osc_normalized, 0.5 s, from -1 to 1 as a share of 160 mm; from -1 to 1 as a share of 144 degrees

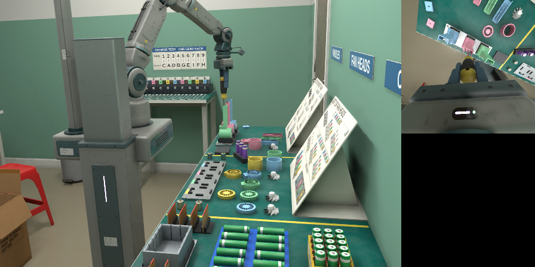R 494 -297 1062, 0 -1 -100, -87 -50 0, 31. Base. Camera -1285 -549 1285, 95 20 -24, 20 -98 -4

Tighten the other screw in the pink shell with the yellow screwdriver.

[0.009, 0.021, 0.000, 0.003, 0.000, 0.436, 1.00, 0.000, 0.000, 0.000]
